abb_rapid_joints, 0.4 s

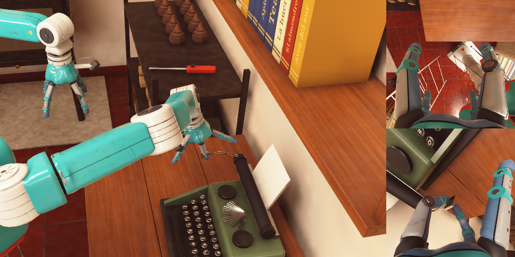R joints 92 48 -107 62 95 -64 -9, 632 -368 139, 20 -25 -95, 74 67 -1, 12, tips 0 -13 123, 95 0 110, 0 12 123, -95 0 110. L joints 106 21 -69 79 -77 97 -8, 417 -37 316, 0 0 -100, 0 -100 0, 126, tips 0 73 123, 73 0 123, 0 -73 123, -73 0 123. Torso joints 427. Camera -327 -878 1074, 68 40 -61, 53 -85 4
T_ROB_R: MoveAbsJ [92.4,48.1,-107.0,61.6,94.6,-64.3,-9.0], vmax, fine, tool0;
T_ROB_R: g_MoveTo 12.1;
T_ROB_R: Set_thumb [0.0,-13.1,123.2];
T_ROB_R: Set_index [95.2,0.0,109.5];
T_ROB_R: Set_middle [0.0,12.4,122.8];
T_ROB_R: Set_ring [-95.2,0.0,109.5];
T_ROB_L: MoveAbsJ [105.6,21.0,-68.7,79.5,-76.6,96.9,-8.2], vmax, fine, tool0;
T_ROB_L: g_MoveTo 126.1;
T_ROB_L: Set_thumb [0.0,72.7,123.1];
T_ROB_L: Set_index [72.8,0.0,123.1];
T_ROB_L: Set_middle [0.0,-72.8,123.1];
T_ROB_L: Set_ring [-72.8,0.0,123.1];
Set_torso [427.4];

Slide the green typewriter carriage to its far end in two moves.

T_ROB_R: MoveAbsJ [94.8,49.8,-106.4,64.9,94.5,-66.6,-7.6], vmax, fine, tool0;
T_ROB_R: g_MoveTo 48.4;
T_ROB_R: Set_thumb [0.0,-34.5,121.9];
T_ROB_R: Set_index [96.1,0.0,109.0];
T_ROB_R: Set_middle [0.0,32.2,122.8];
T_ROB_R: Set_ring [-96.1,0.0,109.0];
T_ROB_L: MoveAbsJ [105.6,21.1,-68.6,79.6,-76.6,96.9,-8.1], vmax, fine, tool0;
